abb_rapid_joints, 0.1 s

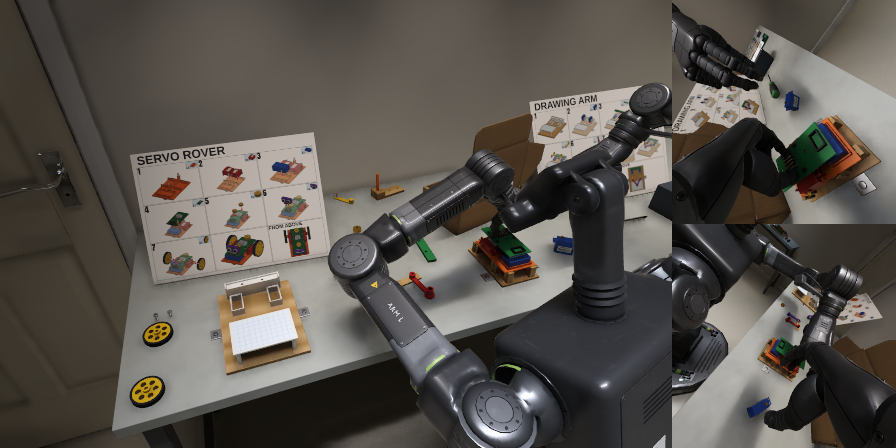R joints 46 147 -20 116 -1 77 98, 320 -321 156, -1 1 -100, 27 96 1, 70, tips 15 4 124, 24 89 125, 6 89 125, -10 40 66, -22 40 59. L joints 116 0 -67 97 88 -73 -11, 417 -190 82, 29 -8 -95, 26 97 0, 10, tips 15 -29 124, 15 -63 125, 6 -45 63, -10 -43 56, -22 -42 51. Torso joints 84. Base. Camera -54 537 667, 70 -42 -57, -54 -84 -4
T_ROB_R: MoveAbsJ [45.7,146.9,-19.7,115.7,-0.6,76.8,98.2], vmax, fine, tool0;
T_ROB_R: g_MoveTo 70.0;
T_ROB_R: Set_thumb [14.7,4.1,124.5];
T_ROB_R: Set_index [23.8,89.0,125.4];
T_ROB_R: Set_middle [6.5,89.3,124.9];
T_ROB_R: Set_ring [-9.7,40.4,66.2];
T_ROB_R: Set_little [-21.7,39.6,59.0];
T_ROB_L: MoveAbsJ [115.9,-0.4,-67.0,96.9,87.9,-73.1,-11.2], vmax, fine, tool0;
T_ROB_L: g_MoveTo 10.2;
T_ROB_L: Set_thumb [14.6,-28.7,124.2];
T_ROB_L: Set_index [15.5,-63.1,125.0];
T_ROB_L: Set_middle [6.4,-44.8,62.5];
T_ROB_L: Set_ring [-10.4,-42.9,55.6];
T_ROB_L: Set_little [-22.0,-42.0,50.8];
Set_torso [84.4];
Set_base [0.0,0.0,0.0];

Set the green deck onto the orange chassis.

T_ROB_R: Set_thumb [14.8,3.9,124.4];
T_ROB_R: Set_index [23.7,89.1,125.4];
T_ROB_R: Set_middle [6.4,88.6,124.9];
T_ROB_R: Set_ring [-9.8,40.4,66.0];
T_ROB_R: Set_little [-21.3,39.5,58.4];
T_ROB_L: MoveAbsJ [115.6,-0.3,-67.3,97.2,87.6,-72.9,-11.1], vmax, fine, tool0;
T_ROB_L: g_MoveTo 0.2;
T_ROB_L: Set_thumb [15.6,-37.9,122.1];
T_ROB_L: Set_index [16.9,-54.7,123.3];
T_ROB_L: Set_middle [6.3,-44.6,62.8];
T_ROB_L: Set_ring [-10.6,-42.5,55.7];
T_ROB_L: Set_little [-21.6,-41.9,50.7];
Set_base [0.1,0.2,0.0];
